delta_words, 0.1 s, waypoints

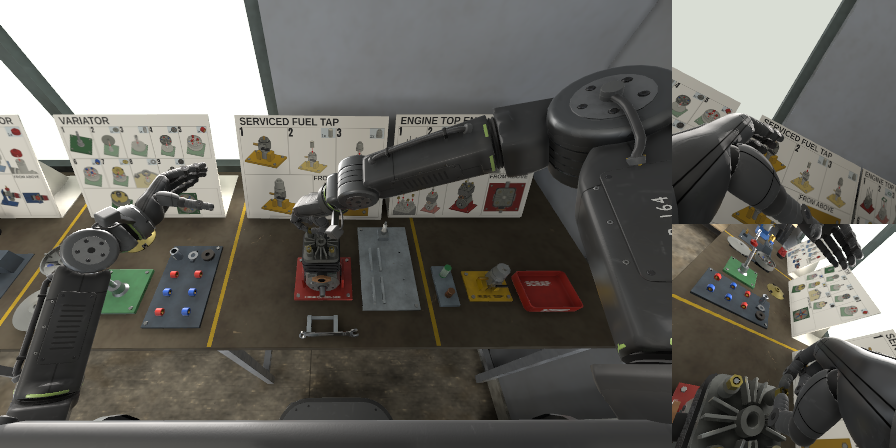R -56 490 351, 1 100 0, -91 1 42, 0, tips 14 30 90, 17 48 92, 5 36 59, -8 33 54, -18 34 48. L -255 375 376, 90 22 38, 35 17 -92, 81, tips 13 10 103, 18 -89 104, 3 -89 105, -11 -90 102, -24 -88 86. Base. Head 0 53. Camera 674, 0 80 60, 100 0 0

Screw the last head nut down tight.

R right 0 tipaway 0t502498500i499502499m500500500r500500500l500500499 L right 0 tipaway 0 B500500500 E499500
